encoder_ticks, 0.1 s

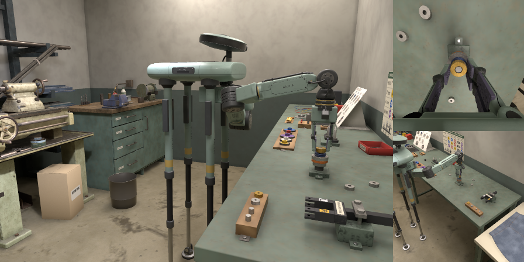R joints 89 111 -79 85 111 -102 -91, 613 -367 970, 0 0 -100, -100 -2 0, 34. Torso joints 573. Base. Camera 560 -1507 1241, -36 91 -20, 93 36 0
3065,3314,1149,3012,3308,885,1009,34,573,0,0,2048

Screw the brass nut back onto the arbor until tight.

3066,3319,1145,3012,3312,889,1355,25,573,0,0,2048
